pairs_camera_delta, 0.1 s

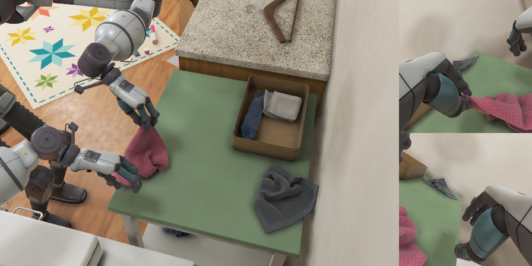R -217 151 1157, 43 67 61, 86 -9 -51, 55, tips 21 21 153, 30 96 154, 6 96 154. L -176 -27 1253, 27 74 62, -83 -15 54, 0, tips 21 -48 152, 29 -70 155, 6 -67 153. Camera 1079, -1 -65 -76

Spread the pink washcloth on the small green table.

R: position x=+0 y=+0 z=+0 grip=+1 thumb thumb_x=+0 thumb_y=+0 thumb_z=+0 index index_x=+0 index_y=-1 index_z=+0 middle middle_x=+0 middle_y=-1 middle_z=+0 | L: position x=+2 y=-1 z=-5 rotation rx=+0.0 ry=+0.4 rz=+0.2 thumb thumb_x=+2 thumb_y=-19 thumb_z=-7 index index_x=+0 index_y=+14 index_z=-5 middle middle_x=+0 middle_y=+4 middle_z=-2
